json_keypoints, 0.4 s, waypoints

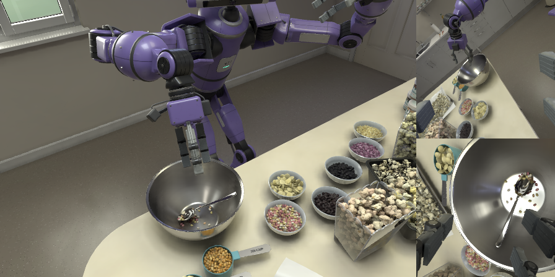R 634 -483 208, 47 -12 -87, -80 37 -48, 84. L 493 113 437, -4 -92 -38, -89 21 -41, 128. Camera 1134 -733 721, -68 39 -62, 54 84 -6
{"right": {"points": [577.9, -468.8, 313.3, 676.0, -501.8, 233.3, 592.8, -463.8, 183.5]}, "left": {"points": [498.7, 223.9, 482.3, 427.6, 128.5, 406.7, 559.0, 97.4, 467.3]}}

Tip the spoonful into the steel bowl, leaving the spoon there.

{"right": {"points": [536.1, -439.4, 341.8, 656.9, -496.7, 296.9, 550.9, -455.0, 202.5]}, "left": {"points": [498.3, 223.9, 482.6, 427.4, 128.4, 406.8, 558.8, 97.4, 467.5]}}
